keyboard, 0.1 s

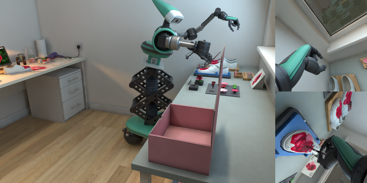R 618 421 1881, 44 45 -78, 72 34 61, 0, tips 17 35 107, 19 53 109, 6 44 66, -10 42 59, -21 40 54. L 859 154 2028, 35 94 -3, -93 35 11, 13, tips 15 -27 124, 15 -67 125, 6 -43 74, -10 -40 66, -21 -39 60. Base. Camera 519, -1 34 94, 100 2 0

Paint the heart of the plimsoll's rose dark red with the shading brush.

R> d4 r1 s1
